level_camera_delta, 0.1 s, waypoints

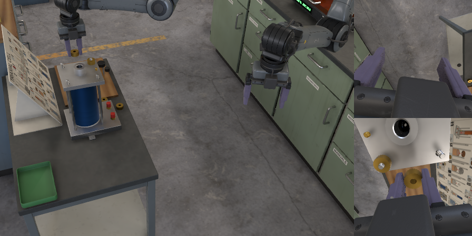R -356 889 1342, -1 100 0, -93 -1 -36, 31. L 285 774 941, 0 100 0, -99 0 11, 94. Base. Camera 1191, 3 67 74, 100 -4 0

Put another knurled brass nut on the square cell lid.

R493484427500500499491 L500499500 B500500500
